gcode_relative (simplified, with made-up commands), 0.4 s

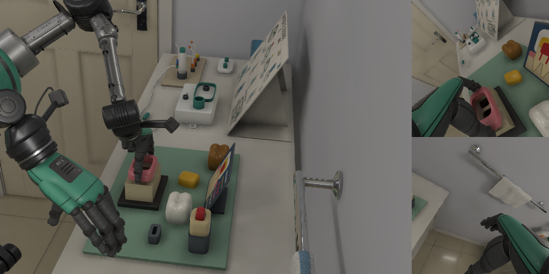R 514 -101 262, 0 0 -100, 100 0 0, 96, tips 15 -12 123, 21 106 124, 4 106 125, -13 107 122, -28 104 102. L 406 306 96, 1 1 -100, 24 -97 0, 91, tips 14 4 125, 24 -102 126, 6 -102 126, -11 -42 56, -22 -42 51. Camera 884 -621 815, -28 81 -52, 94 35 4

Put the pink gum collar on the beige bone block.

T1 G91 G1 X0.0 Y0.1 Z0.0
T2 G91 G1 X-0.1 Y0.2 Z-6.6 A0.1 B-0.4 C0.1 S76.1
T2 M100 (thumb) 1.3 -0.2 -0.2
